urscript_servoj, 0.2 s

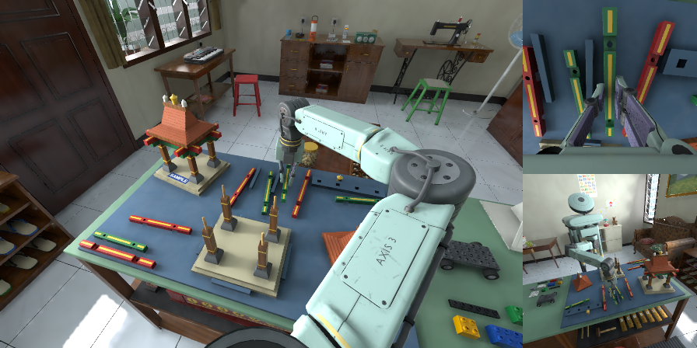R joints 54 104 -98 85 -75 83 43, 793 -123 55, 1 0 -100, -25 -97 0, 15. Torso joints 609. Base. Camera 240 -5 567, 75 -4 -66, -6 -100 0
servoj([0.9506, 1.8190, -1.7072, 1.4788, -1.3155, 1.4504, 0.7452])
rq_move(223)
set_torso([0.609])
set_base([0.000, 0.000, 0.0000])

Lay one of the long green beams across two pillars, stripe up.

servoj([0.9967, 1.8740, -1.6403, 1.5742, -1.2674, 1.4992, 0.6646])
rq_move(255)
